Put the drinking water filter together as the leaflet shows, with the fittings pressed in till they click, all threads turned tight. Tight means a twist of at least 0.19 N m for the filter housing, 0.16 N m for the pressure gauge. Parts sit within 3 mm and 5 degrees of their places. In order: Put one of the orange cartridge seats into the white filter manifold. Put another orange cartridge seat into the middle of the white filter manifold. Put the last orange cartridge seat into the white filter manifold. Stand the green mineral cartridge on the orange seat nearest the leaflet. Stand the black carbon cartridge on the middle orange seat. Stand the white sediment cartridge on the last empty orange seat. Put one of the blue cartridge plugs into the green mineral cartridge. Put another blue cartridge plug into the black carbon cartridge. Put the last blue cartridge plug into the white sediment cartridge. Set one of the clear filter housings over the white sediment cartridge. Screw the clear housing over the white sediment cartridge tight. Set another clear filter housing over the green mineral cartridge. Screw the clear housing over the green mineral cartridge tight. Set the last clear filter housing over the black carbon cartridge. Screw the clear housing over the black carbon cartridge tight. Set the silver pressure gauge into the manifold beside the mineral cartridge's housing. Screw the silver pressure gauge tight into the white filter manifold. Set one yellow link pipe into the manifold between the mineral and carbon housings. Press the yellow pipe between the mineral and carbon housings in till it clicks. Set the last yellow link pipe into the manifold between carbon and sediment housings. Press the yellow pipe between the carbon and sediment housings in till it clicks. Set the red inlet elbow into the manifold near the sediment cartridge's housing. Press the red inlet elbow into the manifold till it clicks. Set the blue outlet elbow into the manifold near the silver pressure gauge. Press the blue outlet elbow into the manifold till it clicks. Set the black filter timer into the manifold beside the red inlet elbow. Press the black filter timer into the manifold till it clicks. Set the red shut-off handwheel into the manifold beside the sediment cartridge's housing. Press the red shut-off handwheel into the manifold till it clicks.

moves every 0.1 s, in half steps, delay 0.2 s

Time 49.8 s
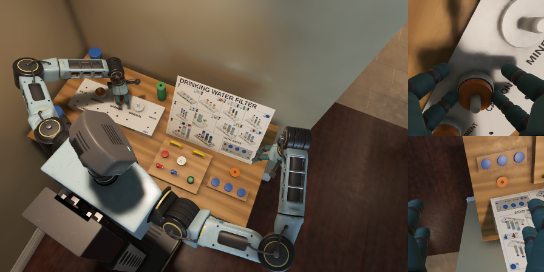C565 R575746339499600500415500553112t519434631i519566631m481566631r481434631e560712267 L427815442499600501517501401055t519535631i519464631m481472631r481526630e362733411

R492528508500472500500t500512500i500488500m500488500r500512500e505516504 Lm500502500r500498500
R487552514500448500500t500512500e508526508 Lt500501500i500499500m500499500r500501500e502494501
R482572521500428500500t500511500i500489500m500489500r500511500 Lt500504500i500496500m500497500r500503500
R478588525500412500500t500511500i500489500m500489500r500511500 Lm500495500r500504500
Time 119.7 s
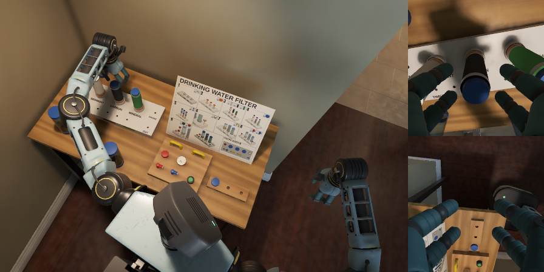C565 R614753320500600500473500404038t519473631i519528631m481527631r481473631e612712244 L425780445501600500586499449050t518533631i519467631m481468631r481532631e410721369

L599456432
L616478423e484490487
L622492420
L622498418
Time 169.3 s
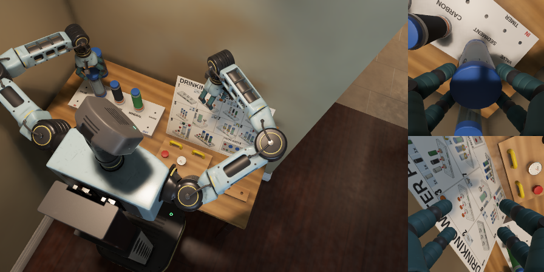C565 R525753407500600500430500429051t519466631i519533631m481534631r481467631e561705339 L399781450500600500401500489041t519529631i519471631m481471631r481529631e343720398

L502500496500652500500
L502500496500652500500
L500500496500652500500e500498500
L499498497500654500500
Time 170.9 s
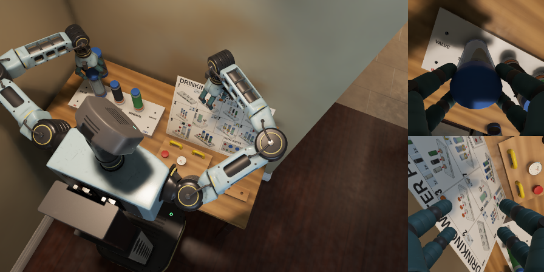C565 R525753407500600500430500429051t519466631i519533631m481534631r481467631e561705339 L399781450500600500598500478041t519528631i519472631m481471631r481529631e343721398

L499500497500654500500
L499500497500654500500
L499500497500652500500e505494504
L499500497500652500500
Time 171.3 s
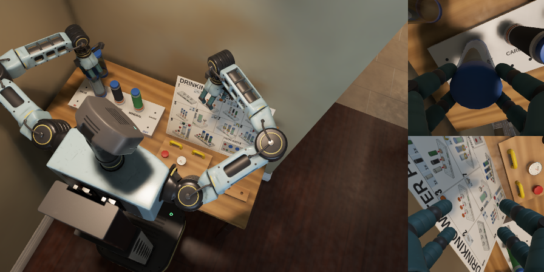C565 R525753407500600500430500429051t519466631i519533631m481534631r481467631e561705339 L399781450500600500556500417041t519528631i519472631m481471631r481529631e343721398

L499498497500652500500
L499498497500646500500
L499498497500606500500
L499498497500560500500
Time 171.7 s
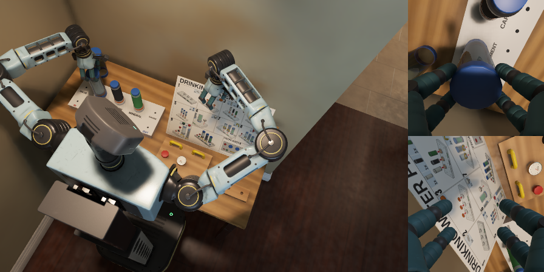C565 R525753407500600500430500429051t519466631i519533631m481534631r481467631e561705339 L399781450500600500475500403041t519528631i519471631m481471631r481529631e343721398

hold
hold
hold
hold
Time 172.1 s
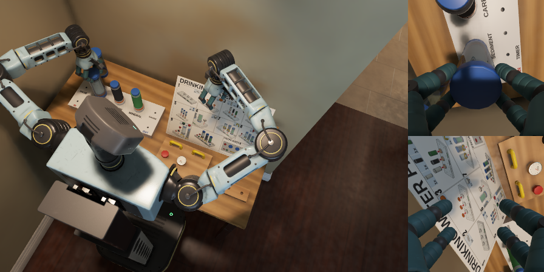C565 R525753407500600500430500429051t519466631i519533631m481534631r481467631e561705339 L399781450500600500443500418041t519528631i519471631m481471631r481529631e343721398

Lt500496499i500506499m500507499r500494499
L502498496500498500500t501500500i500501500m500501500r500501500
L502498496500496500500t500502500i500498500m500498500r500502500
L502498496500484500500t500504500i500496500m500496500r500504500
L499500497500446500500t499506500i500494500m500494500r500506500
L499500497500402500500i500494500m500494500r500506500
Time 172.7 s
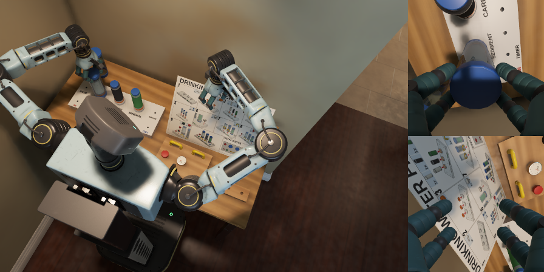C565 R525753407500600500430500429051t519466631i519533631m481534631r481467631e561705339 L399781450500600500444500417044t519530631i519470631m481469631r481530631e343721398

L501498498500368500500i500496500m500497500r500504500e502492501
L501498498500352500500i500499500r500501500
L501498498500346500500
L501498498500346500500
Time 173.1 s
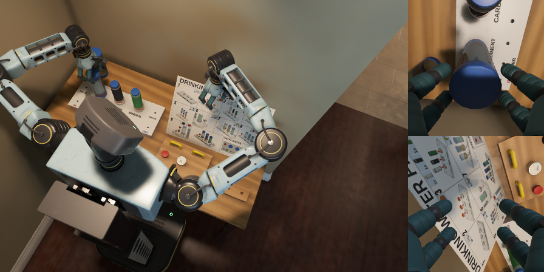C565 R525753407500600500430500429051t519466631i519533631m481534631r481467631e561705339 L399781450500600500503500400055t519535631i519464631m481464631r481536631e343721398

L502498496500344500500
L501498498500344500500
L500500496500344500500e502494501
L499500497500346500500
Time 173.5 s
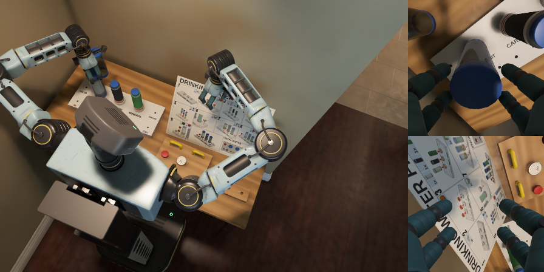C565 R525753407500600500430500429051t519466631i519533631m481534631r481467631e561705339 L399781450500600500578500438055t519535631i519464631m481464631r481536631e343721398

L499498497502346501500
L501498498502346501500
L501498498500344500500
L502500496500344500500
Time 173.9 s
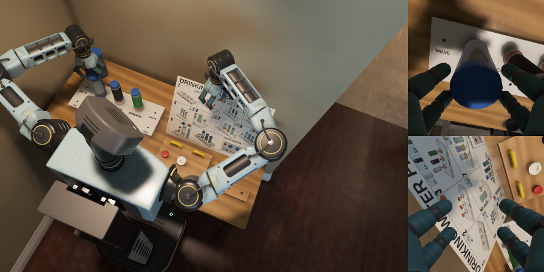C565 R525753407500600500430500429051t519466631i519533631m481534631r481467631e561705339 L399781450500600500600500508055t519535631i519464631m481464631r481536631e343721398

L501498498500344500500e505494504
L501498498500346500500
L501498498500346500500
L500500496500346500500
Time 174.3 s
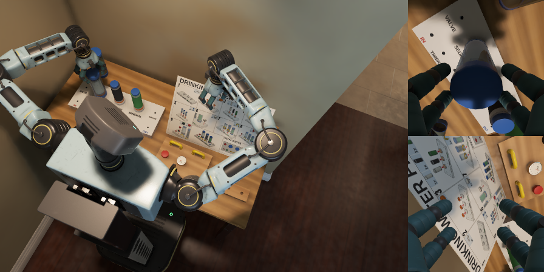C565 R525753407500600500430500429051t519466631i519533631m481534631r481467631e561705339 L399781450500600500549500587055t519535631i519464631m481464631r481536631e343721398

L500498496500344500500e505496504
L499498497500344500500
L501498498500344500500
L501498498500346500500
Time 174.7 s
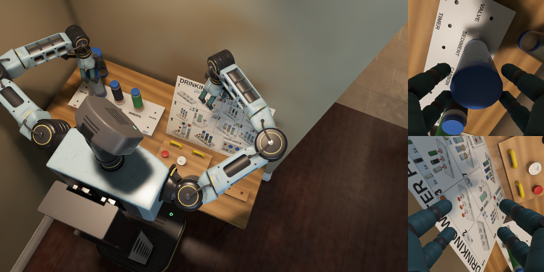C565 R525753407500600500430500429051t519466631i519533631m481534631r481467631e561705339 L399781450500600500466500594055t519535631i519464631m481464631r481536631e343720398

L501498498500346500500e505494504
L501498498500346500500
L501498498500344500500
L501500498500352500500
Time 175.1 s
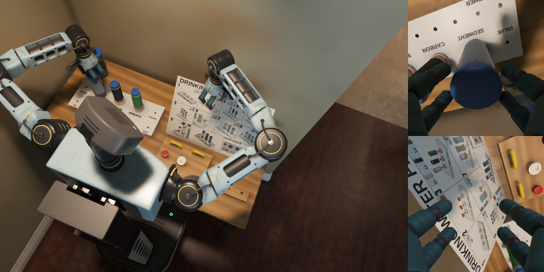C565 R525753407500600500430500429051t519466631i519533631m481534631r481467631e561705339 L399781450500600500406500535055t519535631i519464631m481464631r481536631e343720398

L499500497500392500500
hold
hold
hold
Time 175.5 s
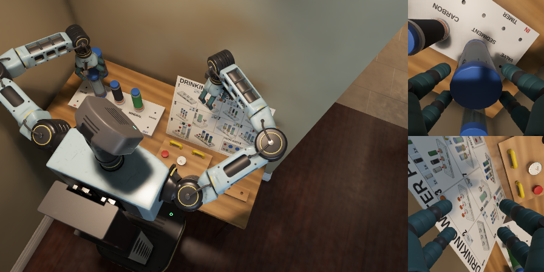C565 R525753407500600500430500429051t519466631i519533631m481534631r481467631e561705339 L399781450500600500404500473055t519535631i519464631m481464631r481536631e343720398

L502498496500498500500
hold
hold
hold
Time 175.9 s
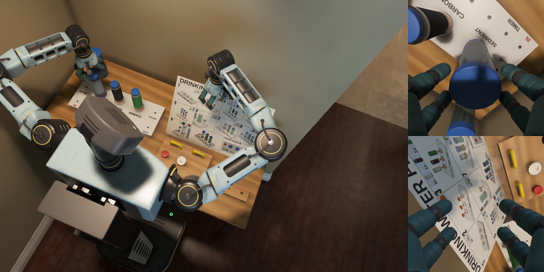C565 R525753407500600500430500429051t519466631i519533631m481534631r481467631e561705339 L399781450500600500406500467055t519535631i519464631m481464631r481536631e343720398

Lt500495500i500505500m500505500r500495500
hold
Lt500495500i500505500m500505500r500495500
Lt500495500i500505500m500505500r500495500
Lt500495500i500505500m500505500r500495500
L501498498500502500500t500500501i500505500m500501500r500499500
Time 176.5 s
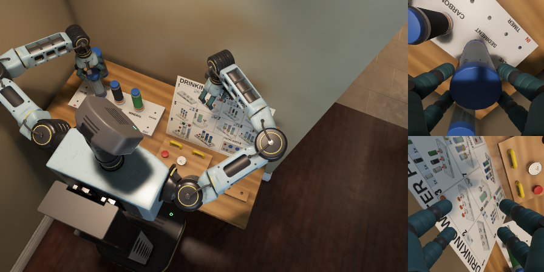C565 R525753407500600500430500429051t519466631i519533631m481534631r481467631e561705339 L399781450500600500406500467043t519529631i519470631m481469632r481530631e343720398

L501498498500512500500t500498499i500504499m500505499r500495499
L501498498500532500500t500494499i500509498m500511498r500490498
L499500497501570498500t500490497i500513496m500515496r500485496e502496501
L499500497501608498500t500491498i500513497m500514497
L499498497500636500500r500486497
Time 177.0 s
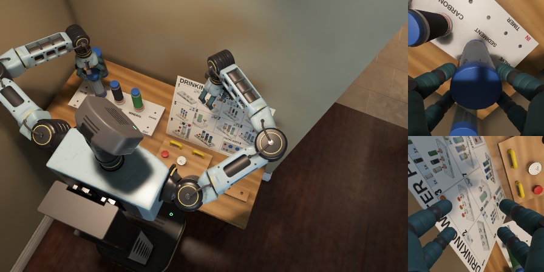C565 R525753407500600500430500429051t519466631i519533631m481534631r481467631e561705339 L399781450500600499402500482041t519528631i519472631m481470631r481529631e343720398

L501498498500648500500
L501498498500652500500
L501498498500652500500e505496504
L502498496500652500500
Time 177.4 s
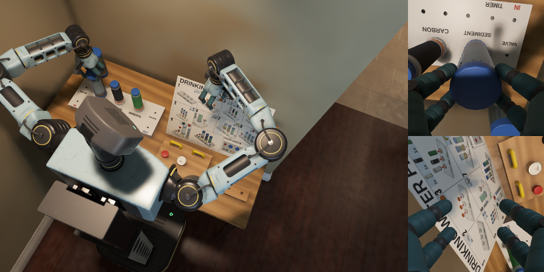C565 R525753407500600500430500429051t519466631i519533631m481534631r481467631e561705339 L399781450500600499417500556040t519528631i519472631m481471631r481529631e343720398

L502498496500654500500
L502498496500654500500
L502498496500654500500
L502498496500652500500e500496500
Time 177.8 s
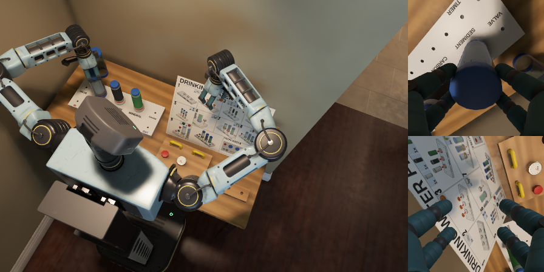C565 R525753407500600500430500429051t519466631i519533631m481534631r481467631e561705339 L399781450500600500477500597040t519528631i519472631m481471631r481529631e343720398

L502498496500652500500
L502498496500652500500
L502498496500654500500
L500498496500654500500
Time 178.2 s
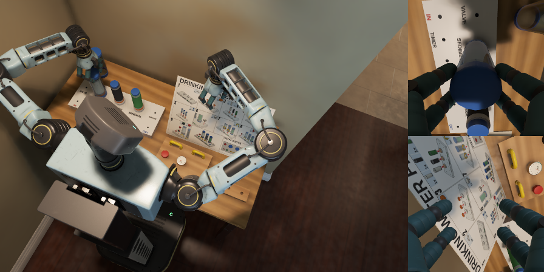C565 R525753407500600500430500429051t519466631i519533631m481534631r481467631e561705339 L399782450500600500566500575040t519528631i519472631m481471631r481529631e343720398

L500498496500654500500e502496501
L500498496500652500500
L500498496500652500500
L500498496500652500500
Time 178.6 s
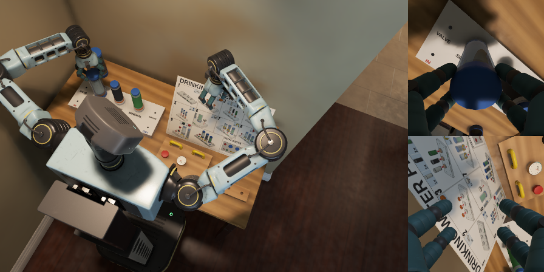C565 R525753407500600500430500429051t519466631i519533631m481534631r481467631e561705339 L399782450500600500600500499040t519528631i519472631m481471631r481529631e343721398

L500498496500654500500
L500498496500654500500
L500498496500654500500e505496504
L500498496500652500500
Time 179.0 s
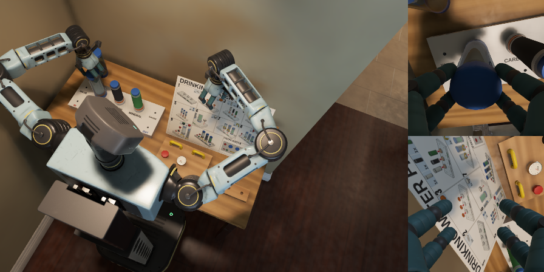C565 R525753407500600500430500429051t519466631i519533631m481534631r481467631e561705339 L399782450500600500573500431040t519528631i519472631m481470631r481529631e343721398

L499498497500652500500
L499498497500652500500
L499498497500646500500
L499498497500606500500
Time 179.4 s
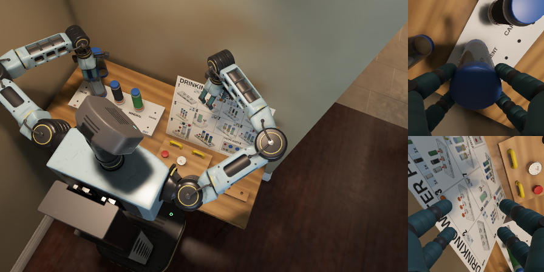C565 R525753407500600500430500429051t519466631i519533631m481534631r481467631e561705339 L399782450500600500496500400040t519528631i519471631m481470631r481529631e342721398

L499498497500560500500
hold
hold
hold
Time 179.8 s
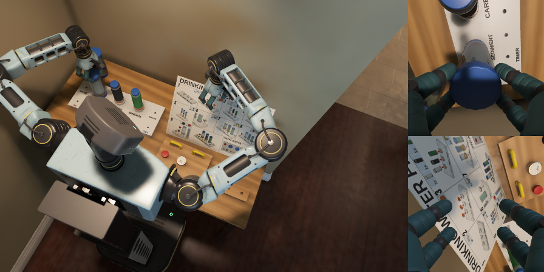C565 R525753407500600500430500429051t519466631i519533631m481534631r481467631e561705339 L399782450500600500444500417040t519528631i519471631m481470631r481529631e342722398

hold
Lt500496500i500507499m500507499r500493499
L502498496500498500500t500499500i500499500m500501500r500501500
L502498496500494500500t500502500i500498500m500498500r500502500
L501498498500486500500t500504500i500496500m500496500r500504500
L501498498500448500500t500507500i500494500m500494500r500506500e505494504
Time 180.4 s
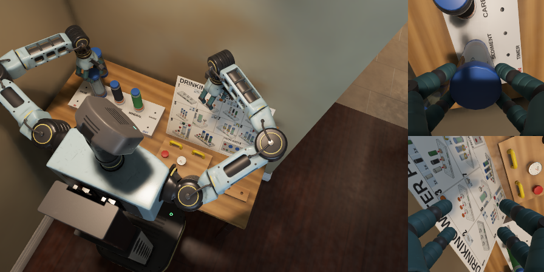C565 R525753407500600500430500429051t519466631i519533631m481534631r481467631e561705339 L399782450500600500443500418042t519528631i519470631m481469631r481530631e343722398

L499498497500406500500
L500498496500374500500m500498500
L500498496500360500500i500499500r500501500
L501500498500356500500e505496504
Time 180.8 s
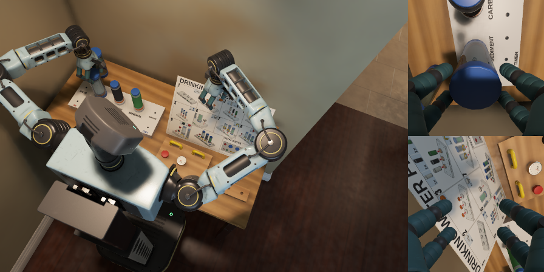C565 R525753407500600500430500429051t519466631i519533631m481534631r481467631e561705339 L399782450500600500472500404054t519535631i519465631m481464631r481535631e343721398

L501498498500354500500
L501498498500352500500
L502498496500352500500
L501498498500352500500e505494504
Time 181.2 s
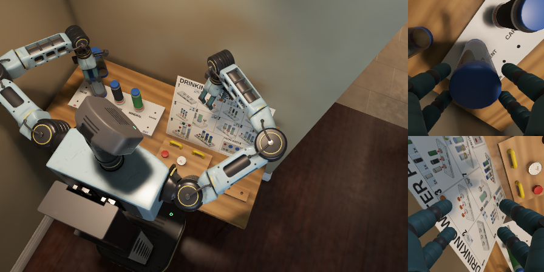C565 R525753407500600500430500429051t519466631i519533631m481534631r481467631e561705339 L399782450501600500558500418055t519536631i519465631m481464631r481535631e343721398

L499500497500354500500
L499500497500354500500
L501498498499354502500
L502498496499352502500
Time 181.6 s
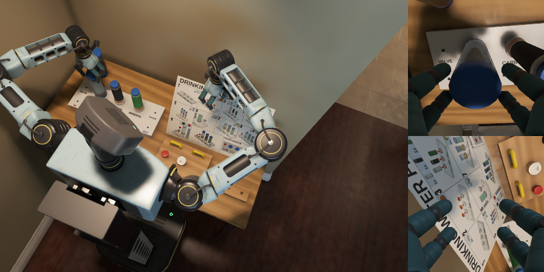C565 R525753407500600500430500429051t519466631i519533631m481534631r481467631e561705339 L399782450501600500599499487055t519536631i519465631m481464631r481535631e343721398

L501498498499352502500e505494504
L501498498502352501500
L501498498502354501500
L502498496502354501500
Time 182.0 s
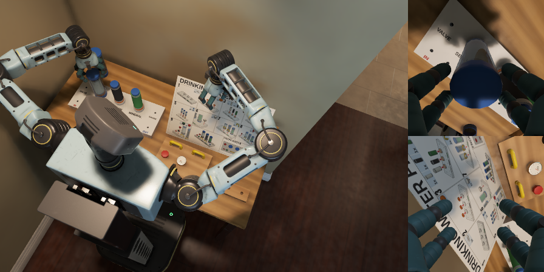C565 R525753407500600500430500429051t519466631i519533631m481534631r481467631e561705339 L399782450500600500577500564055t519536631i519465631m481464631r481535631e343721398

L500498496500352500500e505496504
L499500497500352500500
L501498498500352500500
L501498498500354500500
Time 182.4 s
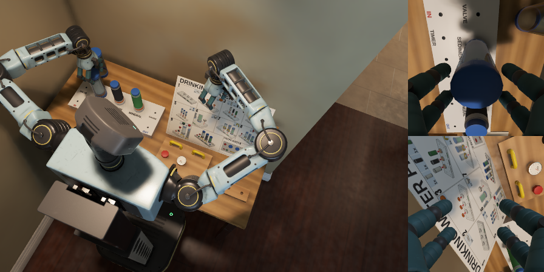C565 R525753407500600500430500429051t519466631i519533631m481534631r481467631e561705339 L399782450500600500516500599055t519536631i519465631m481464631r481535631e343721398

L501498498500360500500
L499498497500398500500e505496504
hold
L501498498500478500500
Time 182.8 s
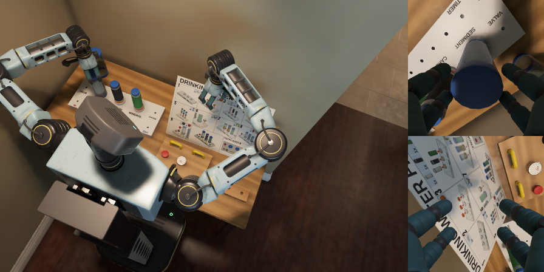C565 R525753407500600500430500429051t519466631i519533631m481534631r481467631e561705339 L399782450500600500441500581055t519536631i519465631m481464631r481535631e343721398

hold
hold
hold
Lt499495500i500505500m500505500r500495500
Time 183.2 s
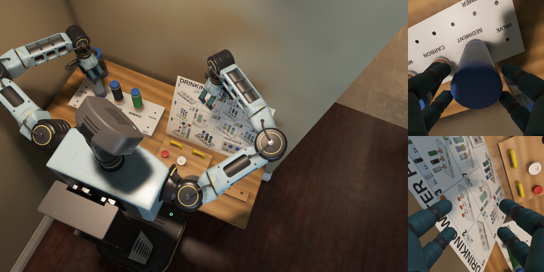C565 R525753407500600500430500429051t519466631i519533631m481534631r481467631e561705339 L399782450500600500428500570055t519536631i519465631m481464631r481535631e343720398

hold
Lt500495500i500505500m500505500r500495500
Lt500495500i500505500m500505500r500495500
Lt500495500i500505500m500506500r500495500
Lt500501500i500501500m500506500r500501500
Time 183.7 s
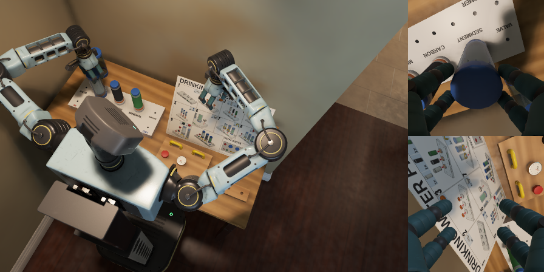C565 R525753407500600500430500429051t519466631i519533631m481534631r481467631e561705339 L399782450500600500428500570046t519531631i519469631m481469631r481531631e343720398

L500500496500512500500t500498499i500504499m500504499r500496499
L500500496500532500500t500494499i500509498m500509498r500491498
L499500497500570500500t500490498i500514497m500513497r500484497
L501500498500608500500m500513497
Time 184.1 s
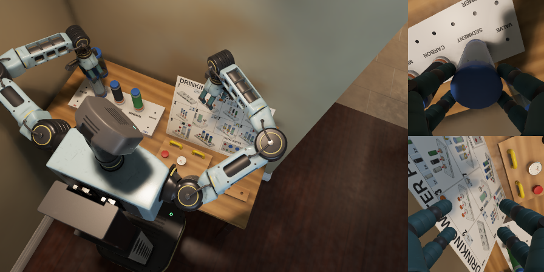C565 R525753407500600500430500429051t519466631i519533631m481534631r481467631e561705339 L399782450500600500431500572044t519530631i519471631m481471632r481531631e343720398

L501500498500632500500e505496504
L502500496500644500500
L502498496500648500500
L502500496500650500500
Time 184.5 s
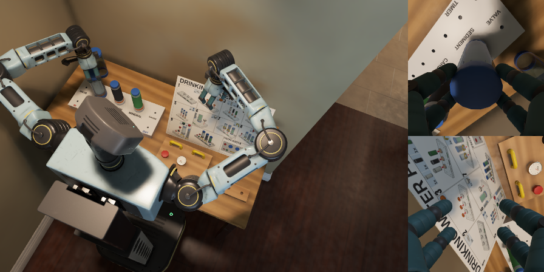C565 R525753407500600500430500429051t519466631i519533631m481534631r481467631e561705339 L399782450500600500481500598041t519529631i519472631m481472631r481529631e343720398

L502500496500650500500
L502500496500650500500e500498500
L502500496500650500500
L502498496500652500500
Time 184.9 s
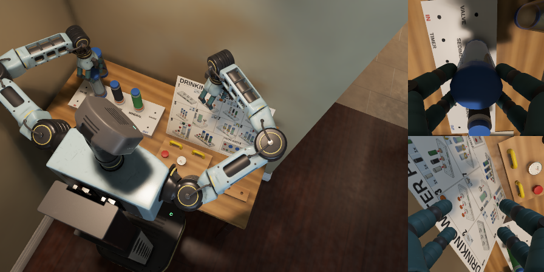C565 R525753407500600500430500429051t519466631i519533631m481534631r481467631e561705339 L399782450500600500567500574041t519529631i519472631m481472631r481529631e343721398

L502498496500652500500
L502500496500650500500
L502500496500650500500e500498500
L502500496500650500500
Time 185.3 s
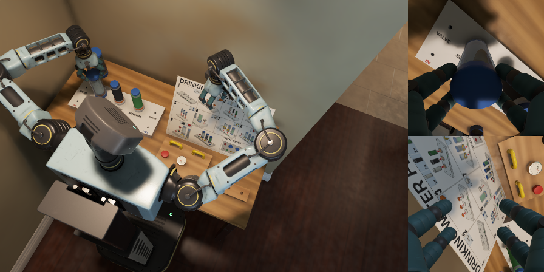C565 R525753407500600500430500429051t519466631i519533631m481534631r481467631e561705339 L399782450500600500600500499041t519528631i519472631m481472631r481529631e343721398

L502498496500650500500
L500498496500650500500
L500500496500650500500e500498500
L500500496500650500500
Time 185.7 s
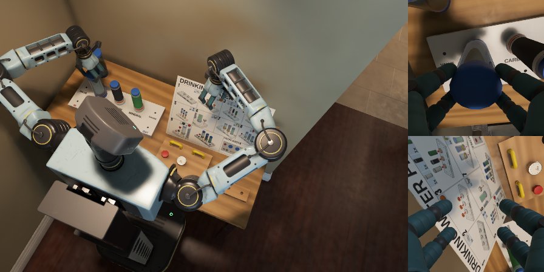C565 R525753407500600500430500429051t519466631i519533631m481534631r481467631e561705339 L399782450500600500574500433041t519528630i519471631m481471631r481529631e343721398

L502500496500650500500
L502500496498642499500
L502498496498604499500
L502498496500560500500
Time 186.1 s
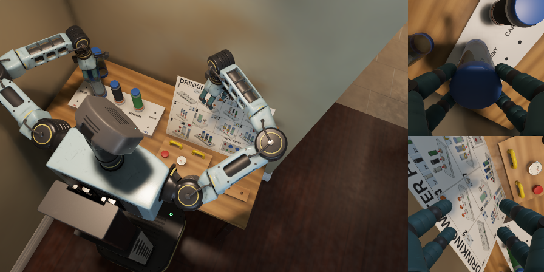C565 R525753407500600500430500429051t519466631i519533631m481534631r481467631e561705339 L399782450500600500490500401041t519528630i519471631m481471631r481529631e343721398

hold
hold
Li500514497m500513497
hold
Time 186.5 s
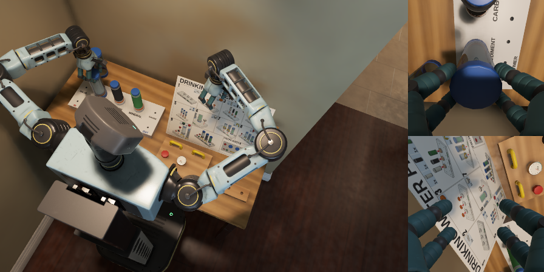C565 R525753407500600500430500429051t519466631i519533631m481534631r481467631e561705339 L399782450500600500466500406040t520527630i519471631m481472631r481528631e342722398

Lt499497500i500507499m500507499r500494499
Lt499500500i500499500m500499500r500501500
Lt500502500i500498500m500498500r500502500
Lt500504500i500496500m500496500r500504500
Lt500510500i500492500m500491500r500509500
Lt499510500i500492500m500490500r500508500
L501488498500500500500t499506500i500495500m500492499
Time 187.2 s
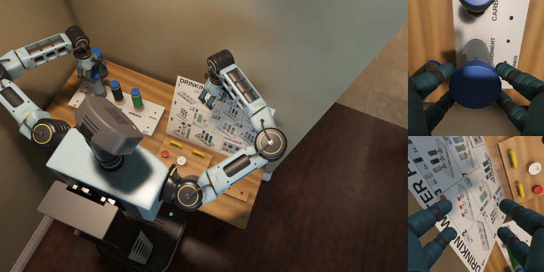C565 R525753407500600500430500429051t519466631i519533631m481534631r481467631e561705339 L399782450500600500465500406046t520530631i519468631m481468631r481531631e343722398

L499468497m500497500r500502500
L499438508500488500500m500501500
L496410524500472500500e515468511
L494408550500448500500
